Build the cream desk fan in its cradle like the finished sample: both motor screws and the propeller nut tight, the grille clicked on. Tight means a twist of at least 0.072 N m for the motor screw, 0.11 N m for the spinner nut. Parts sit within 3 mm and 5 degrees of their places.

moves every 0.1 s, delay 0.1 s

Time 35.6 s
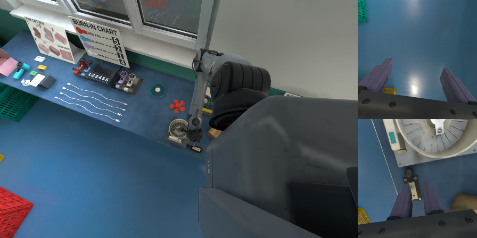C568 R524734295501600500535500594024e529618363 L450706151488599503550504586094e517616106 E414569

R512520485
R506513493
R502505497
R500501500
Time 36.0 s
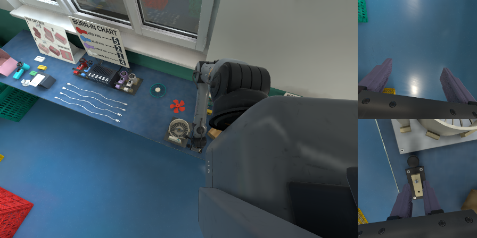C568 R527740291500600501535499594024e529624358 L450706151488599503550504586094e517616106 E414569

hold
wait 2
R500510499
R499519499499501501500
R500520498
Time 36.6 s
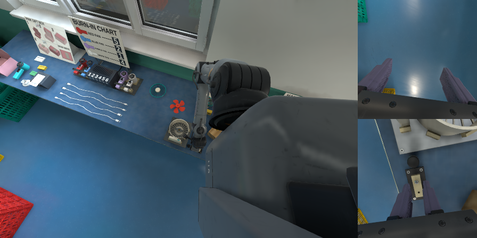C568 R527743291500600500535500594024e529626356 L450706151487599503550504586094e517616106 E414569

R500516500500500500500
R500509500
hold
hold
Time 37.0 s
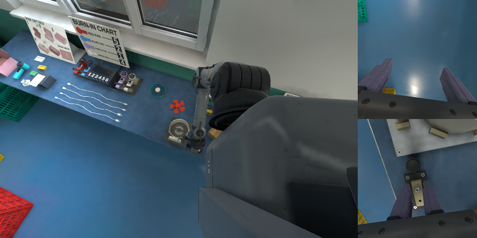C568 R527749291500600500535500594024e529628353 L450706151487599503550504586094e517616106 E414569

hold
R500500500500500500476
hold
hold
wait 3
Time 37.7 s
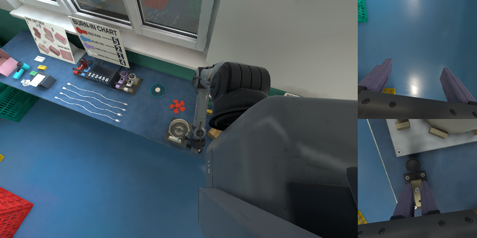C568 R527749291500600500535500594008e529628354 L450706151487599503550504586094e517616106 E414569

R500498500
R500491500
R500482501
R497475504
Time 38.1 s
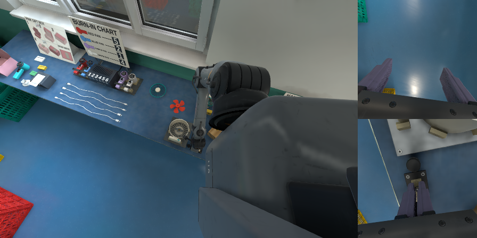C568 R527746291500600500535500594008e529626356 L450706151488599503550504586094e517616106 E414569

R492470509
R481467519
R472467528
R465472536
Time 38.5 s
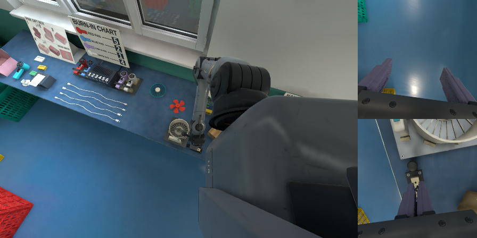C568 R521732297500600500535500594008e528615365 L450706151488599503550503586094e517616106 E414569

R462480539
R460489541
R459495542
R460503541
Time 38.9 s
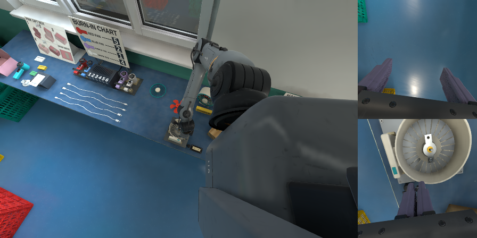C568 R505725314500600500535500594008e525604372 L450706151487599503550504586094e517616106 E414569

R464511537
R478523522
R493531506
R500528499
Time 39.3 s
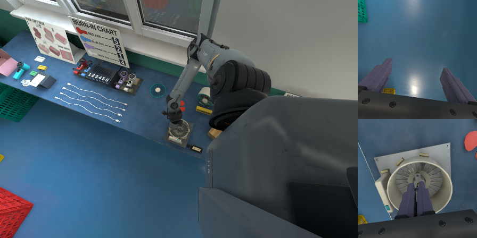C568 R492732327500600500535500594008e522608370 L450706151487599503550504586094e517616106 E414569

R501520499
R501510501
hold
hold
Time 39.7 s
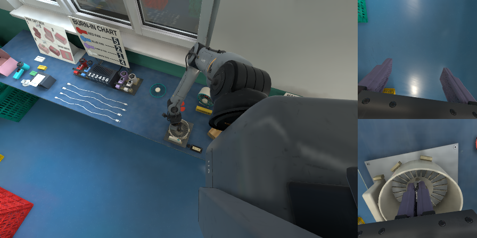C568 R492739326500600500535500594008e522611367 L450706151487599503550504586094e517616106 E414569

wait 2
R500501501
R500502501
R500504501
R500504500
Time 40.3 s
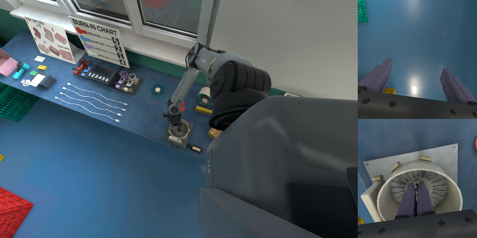C568 R492740327500600500535500594008e521611367 L450706151488599503550504586094e517616106 E414569

R500504499
R500505500
R499505500
R500504500
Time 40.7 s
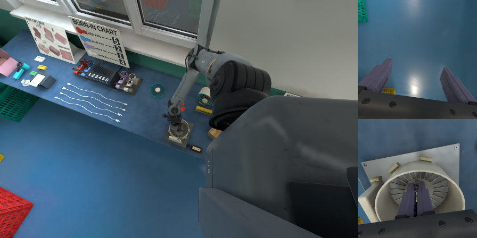C568 R492742327500600500535500594008e521613366 L450706151488599503550504586094e517616106 E414569

R500500500
hold
hold
hold
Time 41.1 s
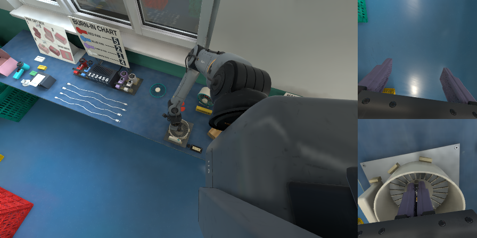C568 R492742327500600500535500594008e521612366 L450706151487599503550504586094e517616106 E414569

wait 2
R500496499
R500493499
R499495500
hold
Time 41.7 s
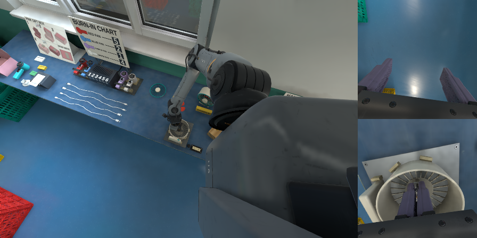C568 R492740327500600500535500594008e522611367 L450706151487599503550504586094e517616106 E414569

hold
hold
hold
R500502500
R500505500
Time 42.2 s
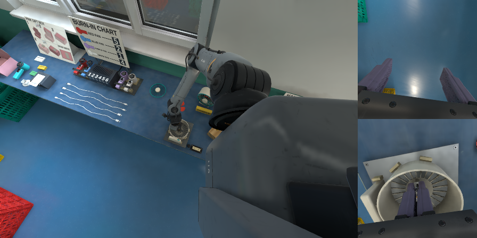C568 R492740327500600500535500594008e521612367 L450706151487599503550504586094e517616106 E414569

R501506500
R500505500
R500505500
R500505500
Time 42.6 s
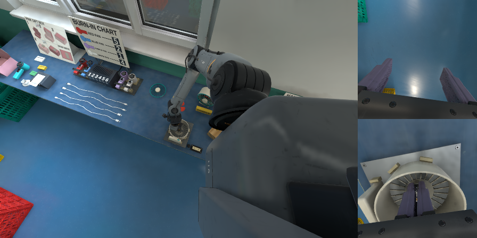C568 R492742327500600500535500594008e521613366 L450706151487599503550504586094e517616106 E414569

hold
R500501500
hold
hold
R500500500
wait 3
R500500500500500500516
hold
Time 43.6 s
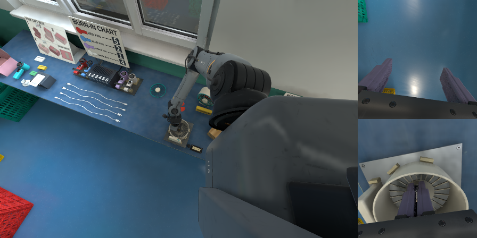C568 R492743327500600500535500594008e521614366 L450706151487599503550504586094e517616106 E414569

hold
hold
hold
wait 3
R500490500500500500540
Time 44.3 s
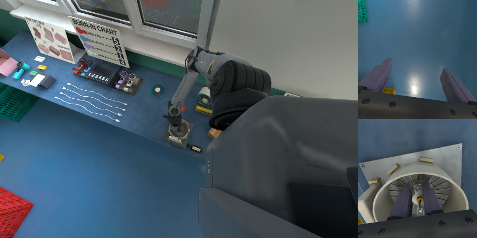C568 R492743327500600500535500594024e521614366 L450706151487599503550504586094e517616106 E414569

R500479500500500500540
R501470502500500500540
R506464502500501500540
R526466503500504500500
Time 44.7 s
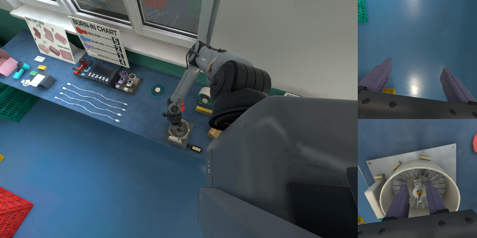C568 R493733327500600500535500594048e523605371 L450706151487599503550504586094e517616106 E414569

R547470506500506500500
R557470507500507500500
R557468507500507500500
R555467506499507500500
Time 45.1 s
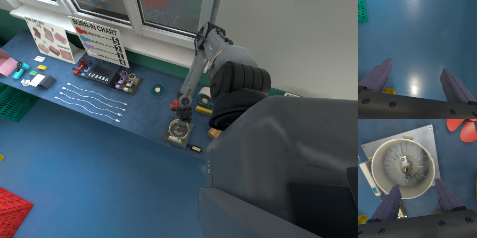C568 R513718329500600500544500590066e533588378 L450706151488599503550503586094e517616106 E414569

R555467507499507500500
R555468507500507500500
R556468507500506500500
R556469507500506500500
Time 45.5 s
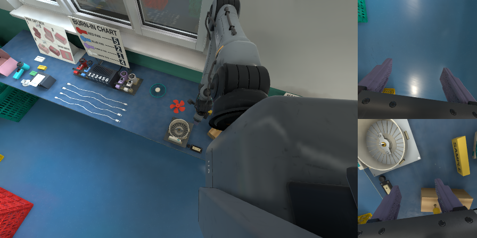C568 R537704332500600500553500585066e539571381 L450706151488599503550503586094e517616106 E414569

R557470507500507500500
R557473507500507500500
R557477508500506500500
R553485507500506501500
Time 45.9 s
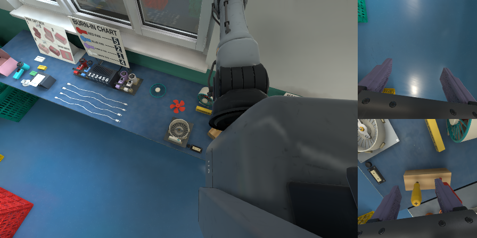C568 R562691336500600500561500579066e540564381 L450706151488599503550503586094e517616106 E414569

R547493506500506501500
R535501504500505500500
R522505503500504500500
R510505501
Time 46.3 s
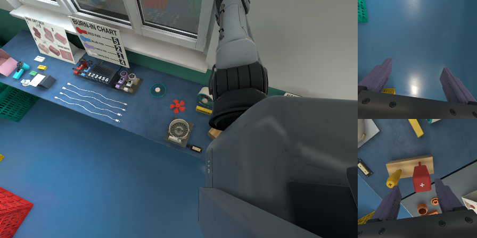C568 R580689338500600499567501574066e544570381 L450706151488599503550503586094e517616106 E414569

R504502500
hold
hold
R499511500
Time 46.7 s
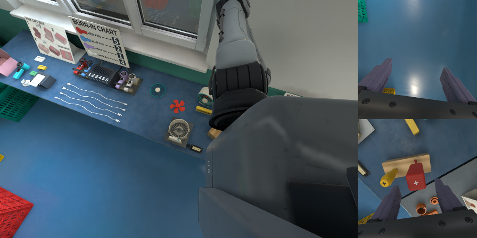C568 R582689338500600499568501573066e544571381 L450706151487599503550504586094e517616106 E414569

R499523500501501500500
R499532499
R499536499500502499500
R499536500
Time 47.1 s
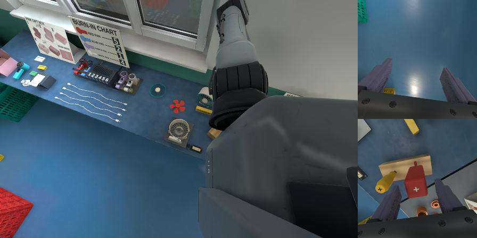C568 R582700338500600500569500572066e546580379 L450706151488599503550504586094e517616106 E414569

R499533500500501500500
R500525500e500520495
R500517501
R499509501
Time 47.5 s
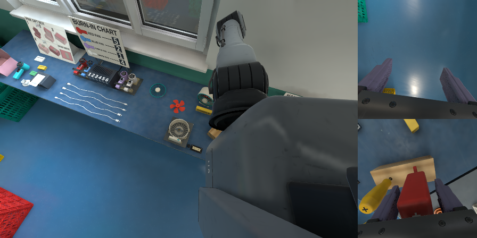C568 R582713338500600500570500571066e547589377 L450706151488599503550504586094e517616106 E414569

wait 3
R500500500500500500460
R500500500500500500460
R500500500500500500460
hold
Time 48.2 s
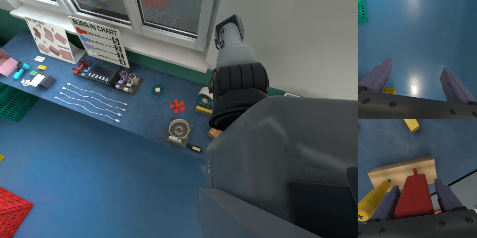C568 R582715338500600500570500571066e547590377 L450706151487599503550504586094e517616106 E414569

hold
R500500500500500500460
R500500500500500500490
R500500500500500500490
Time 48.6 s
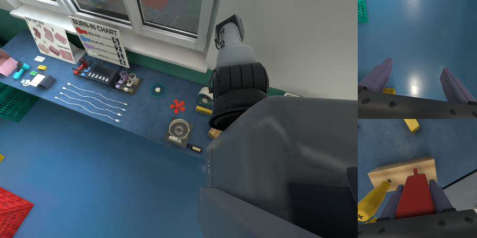C568 R582715338500600500570500571046e547590377 L450706151488599503550504586094e517616106 E414569

R500494500500500500490
R500485500
R501473500
R501463501
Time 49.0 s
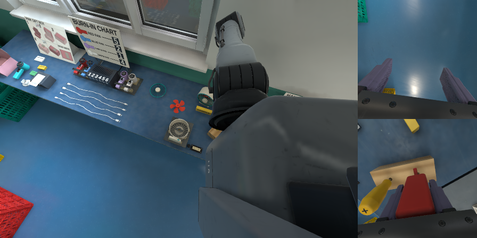C568 R582708338500600500570500571046e547585378 L450706151487599503550504586094e517616106 E414569

R492460505
R476462512
R457470514
R445480511
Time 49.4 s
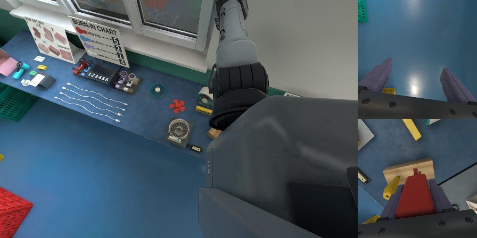C568 R572693342500600500570500571046e541566381 L450706151487599503550503586094e517616106 E414569

R438489504500499500500
R437493498
R437496493
R437498490
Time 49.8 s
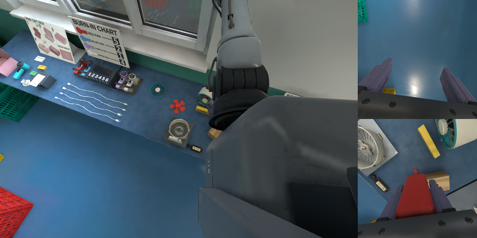C568 R544689341500600500569500572046e538553381 L450706151487599503550504586094e517616106 E414569

R438500485499499500500
R439503480
R442505475500499500500
R446507470
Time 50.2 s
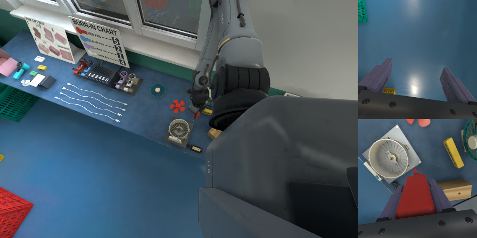C568 R517691333500600500569500573046e536563382 L450706151487599503550504586094e517616106 E414569

R458512471
R474519477
R488522485
R497521494
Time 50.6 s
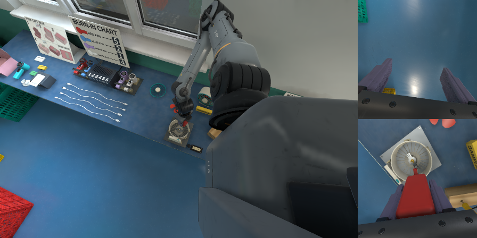C568 R504699323500600500569500573046e532584380 L450706151487599503550504586094e517616106 E414569

R501515499
hold
R500500500
hold
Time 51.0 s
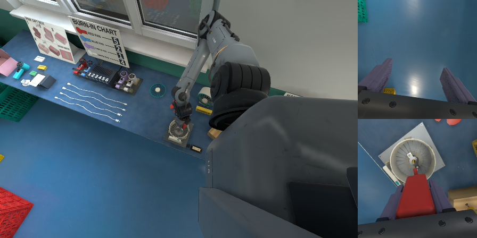C568 R504703322500600500568500573046e532587379 L450706151487599503550504586094e517616106 E414569

hold
R500501500501500501500
R500503501
R501505500501500501500
R500506500
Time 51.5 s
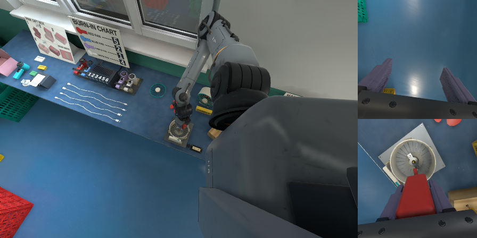C568 R504704323499600501568500573046e532589378 L450706151488599503550504586094e517616106 E414569

R500506500
R500505500
R500504500
R500506501
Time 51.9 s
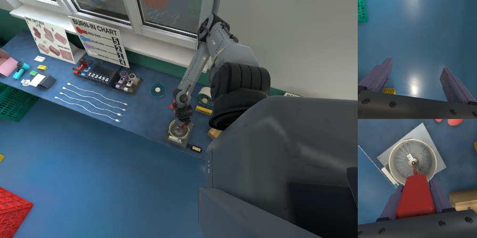C568 R504706322499600501568500573046e532590378 L450706151487599503550504586094e517616106 E414569

hold
R500506500
hold
hold
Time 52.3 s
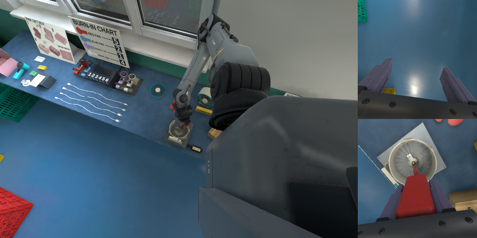C568 R504706322499600501568500573046e532590378 L450706151488599503550503586094e517616106 E414569

R500506500
hold
R500506500
hold
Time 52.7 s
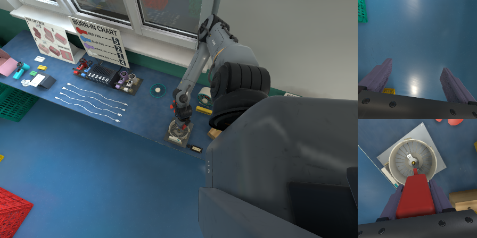C568 R504706322499600501568500573046e532590378 L450706151487599503550503586094e517616106 E414569

R500506500
hold
R500506500
hold
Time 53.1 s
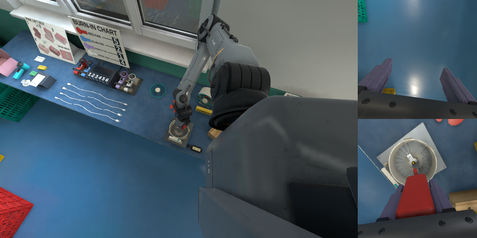C568 R504707322499600501568500573046e532590378 L450706151487599503550503586094e517616106 E414569

R500506500
hold
hold
R500506500
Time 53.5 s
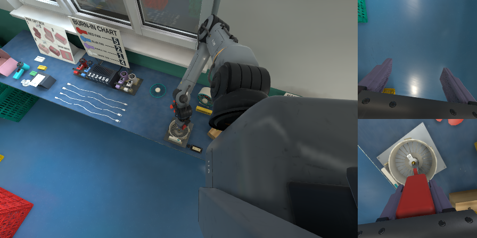C568 R504707322499600501568500573046e532591378 L450706151487599503550503586094e517616106 E414569

hold
hold
hold
hold
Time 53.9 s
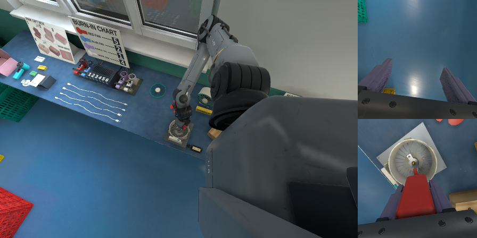C568 R504707322499600501568500573046e532591378 L450706151487599503550504586094e517616106 E414569

R500505500
hold
R500505500
hold
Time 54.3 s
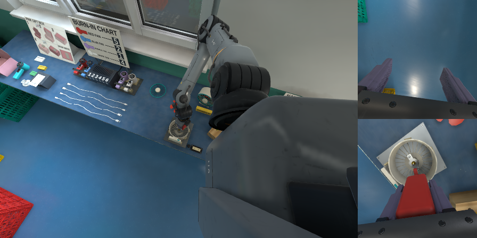C568 R504707322499600501568500573046e532591378 L450706151487599503550504586094e517616106 E414569

hold
hold
hold
R500506500
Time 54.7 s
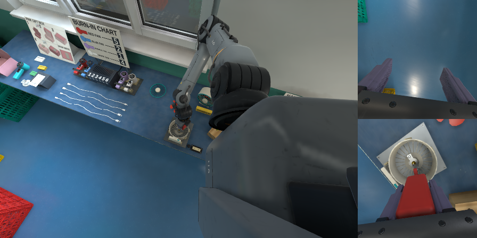C568 R504707322499600501567500574046e532591378 L450706151487599503550504586094e517616106 E414569

R500507501
hold
hold
hold
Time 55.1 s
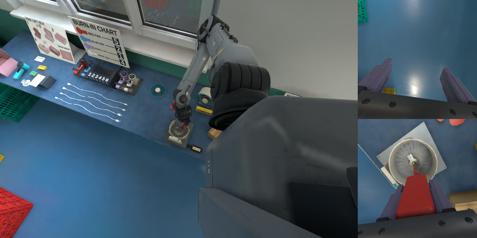C568 R504707322499600501567500574046e532591378 L450706151487599503550503586094e517616106 E414569

hold
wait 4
R500504500501498501500
R500502500501494501500
R500500500501494500500
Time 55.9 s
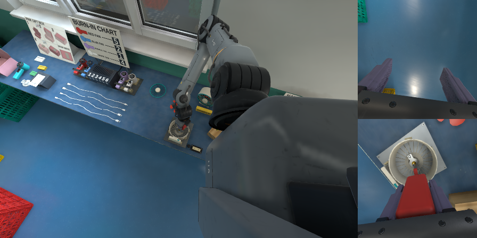C568 R504707322499600501565500576046e532591378 L450706151488599503550504586094e517616106 E414569

R500498501500495500500
R500495501
R500492501
R500492500
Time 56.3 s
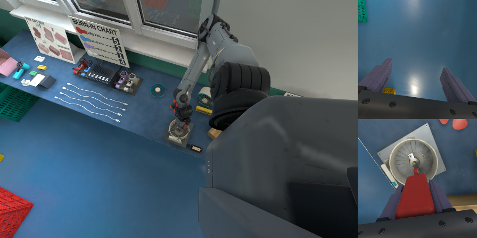C568 R504706323499600501561500580046e532589378 L450706151487599503550504586094e517616106 E414569

R500493500
R500487500
R497480501
R487481505500503500500
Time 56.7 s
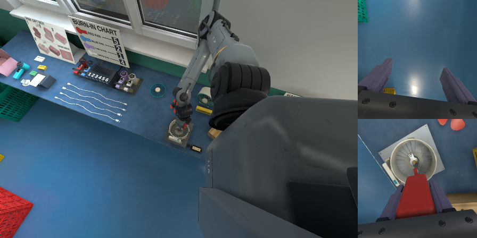C568 R504701322499600501561500580046e532585379 L450706151488599503550504586094e517616106 E414569

R476487509500506500500
R472498510500507500500
R475508509500506500500
R486512505
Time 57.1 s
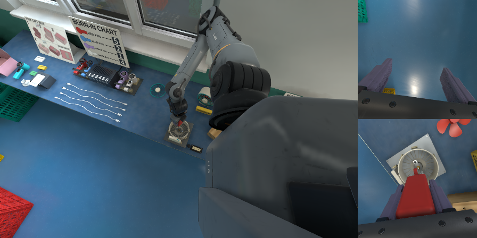C568 R494698326498600501567500574046e529587379 L450706151487599503550504586094e517616106 E414569

R496513502e496508497
R500508501501500500500e497504499
Re498502499
hold
